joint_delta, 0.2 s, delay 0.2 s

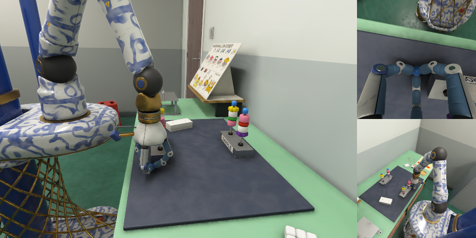R joints 44 32 8 125 -10 24 -97, 356 -219 20, 0 0 -100, 35 94 0, 13, tips 0 -14 132, 13 7 132, -12 7 133. Torso joints 506. Base. Camera 361 -712 353, 14 93 -35, 99 -14 2

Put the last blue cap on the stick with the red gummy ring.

R519418528497523586486487t500505497i493496495m506496495 B500500500
